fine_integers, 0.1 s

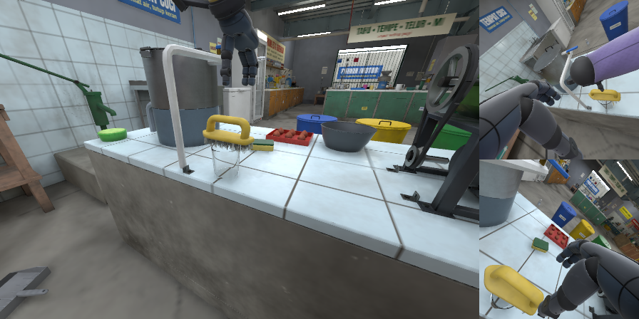R 684 -140 260, 0 0 -100, 62 -78 0, 71, tips 17 -3 106, 26 83 106, 7 83 106. L 539 22 459, 0 0 -100, -100 0 0, 83, tips 17 11 104, 26 -92 107, 7 -92 107. Camera 277 -25 248, 88 -25 -41, -28 -96 0
68390,-13965,26031,-29640,-10375,68,7057,1664,-299,10576,2632,8319,10643,718,8319,10643,53853,2160,45905,22210,-22199,-29,8260,1679,1078,10424,2632,-9179,10655,718,-9179,10655

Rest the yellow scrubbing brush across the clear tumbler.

66817,-15875,27591,-29624,-10359,118,7074,1682,-261,10545,2632,8342,10641,718,8342,10641,53871,2143,45896,22219,-22205,-23,8260,1679,1078,10424,2632,-9179,10655,718,-9179,10655
